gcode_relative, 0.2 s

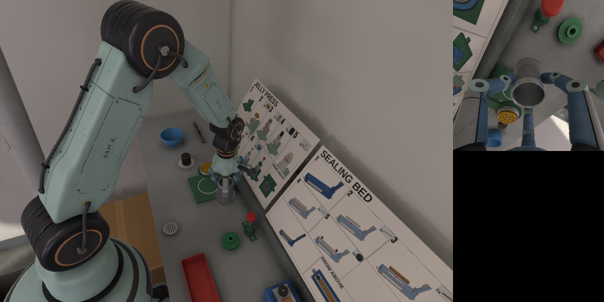R 397 119 896, 0 0 -100, -100 2 0, 47, tips 0 -31 146, 27 15 146, -28 16 146. Base. Camera 104 -390 1571, 38 65 -66, 87 -49 1

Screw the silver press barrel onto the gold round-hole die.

G91 G1 X-1.3 Y32.1 Z38.4 A-0.4 B0.2 C6.6 S32.3
